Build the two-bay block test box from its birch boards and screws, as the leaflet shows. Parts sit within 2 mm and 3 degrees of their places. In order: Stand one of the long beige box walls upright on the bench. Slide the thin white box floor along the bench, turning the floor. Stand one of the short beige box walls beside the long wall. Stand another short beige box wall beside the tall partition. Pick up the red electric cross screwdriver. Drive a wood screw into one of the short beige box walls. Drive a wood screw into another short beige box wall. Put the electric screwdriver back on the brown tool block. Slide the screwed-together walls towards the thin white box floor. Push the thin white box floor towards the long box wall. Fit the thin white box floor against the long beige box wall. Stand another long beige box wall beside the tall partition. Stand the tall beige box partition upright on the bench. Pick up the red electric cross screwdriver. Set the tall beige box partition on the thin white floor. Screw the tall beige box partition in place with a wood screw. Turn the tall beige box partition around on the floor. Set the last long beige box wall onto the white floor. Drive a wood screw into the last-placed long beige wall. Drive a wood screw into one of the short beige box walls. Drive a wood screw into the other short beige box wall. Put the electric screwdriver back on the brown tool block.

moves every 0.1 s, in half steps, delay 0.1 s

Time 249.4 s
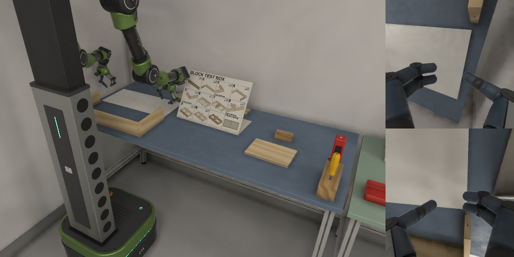C530 R456711695478597512585525453044t500469630i512530630m488530631e443630611 L353710751529594483418534545043t500531630i512470630m488471630e336629671

R501522503 L502522501
hold
R501500498
hold
hold
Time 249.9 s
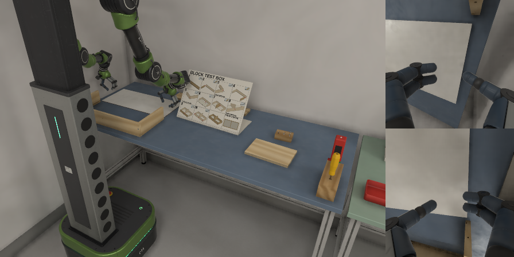C530 R456715696478597512585525453044t500469630i512530630m488530631e444629613 L354714752530594483418534545043t500531630i512470630m488471630e336629672

hold
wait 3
R502504496502500501500 L498504499
R504510495 L500512500
R508518493 L501520498
R508524493 L501526498
